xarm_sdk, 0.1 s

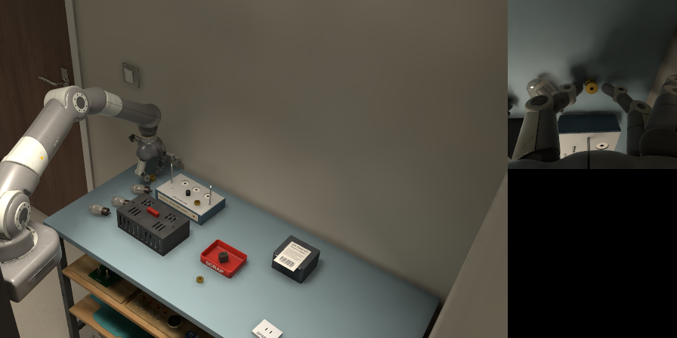R 790 14 34, 7 -1 -100, 96 -25 7, 33, tips 0 -29 176, 30 124 158, 0 27 178, -30 124 157. Base. Camera -629 -861 1272, 77 25 -58, 37 -93 9
arm.set_servo_cartesian([789.7, 13.8, 34.3, 175.9, -0.2, 75.3])
arm.set_gripper_position(186)
arm.move_thumb(0.0, -29.2, 176.1)
arm.move_index(30.3, 123.7, 158.0)
arm.move_middle(0.0, 27.5, 178.3)
arm.move_ring(-30.3, 124.2, 157.3)
base.move(0.0, 0.0, 0.0)

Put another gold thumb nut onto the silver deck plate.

arm.set_gripper_position(124)
arm.move_thumb(0.0, -23.2, 176.1)
arm.move_index(30.3, 125.1, 157.0)
arm.move_middle(0.0, 21.5, 178.3)
arm.move_ring(-30.3, 124.5, 157.0)
